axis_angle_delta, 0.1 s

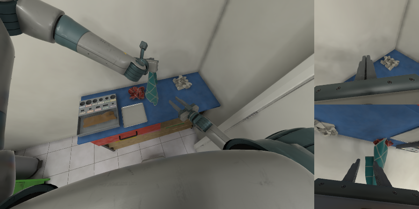R 522 -220 963, 89 37 -25, -38 93 2, 45. L 674 -101 1197, 80 -38 -47, -43 -90 1, 2. Base. Head -12 58. Camera 122 -17 1610, 51 -11 -85, -21 -98 0

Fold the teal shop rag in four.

right position: -0.1 0.4 -0.1; rotation: 0.36 -0.89 0.29 1.7
left position: -0.1 0.0 0.0; rotation: -0.06 -0.01 -1.00 9.1; gripper: 0.0
base: 0.0 0.0 0.0
